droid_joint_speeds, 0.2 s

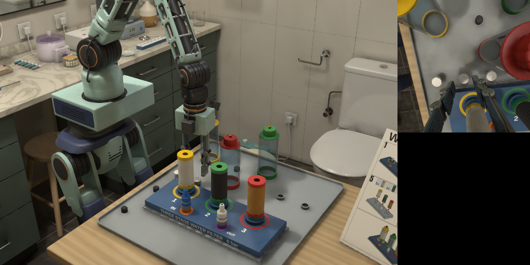R joints -8 29 -16 119 14 33 -118, 444 -41 74, 0 0 -100, 99 17 0, 41. Torso joints 435. Base. Camera 1167 -946 794, -55 70 -47, 79 61 -2

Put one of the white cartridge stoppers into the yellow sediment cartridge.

[0.01, 0.02, 0.01, 0.01, 0.01, -0.03, -0.01, 0.70, 0.000, 0.000, 0.000, 0.00]
